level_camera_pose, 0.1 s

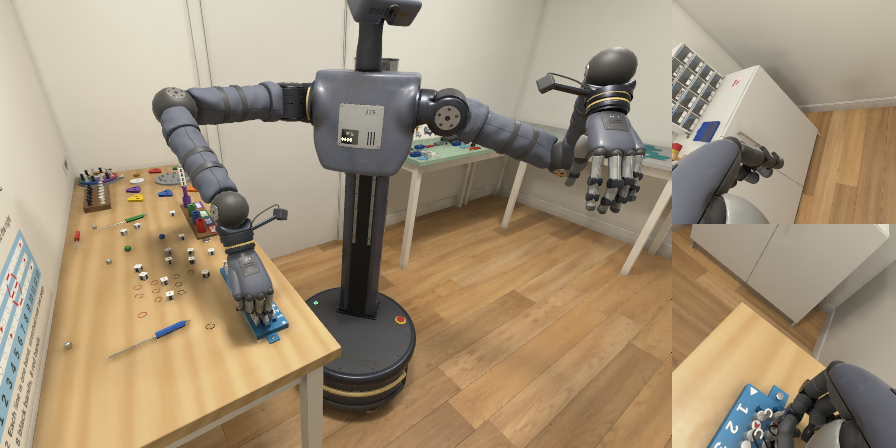R -148 489 530, -7 99 11, 54 13 -83, 0, tips 17 41 107, 19 51 108, 7 44 67, -10 42 60, -22 40 54. L 448 210 547, 0 100 0, 25 0 97, 96, tips 15 12 123, 21 -106 124, 4 -106 125, -13 -107 122, -28 -104 102. Base. Camera 530, 1 47 89, 100 -3 0
R463622383493599511554513417000t500500500i500500500m500500500r500500500l500500500 L612552387500600500525500597096t500500500i500500500m500500500r500500500l500500500 B500500500

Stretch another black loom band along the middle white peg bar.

R463622384492599510554513417000t501504498i500497498
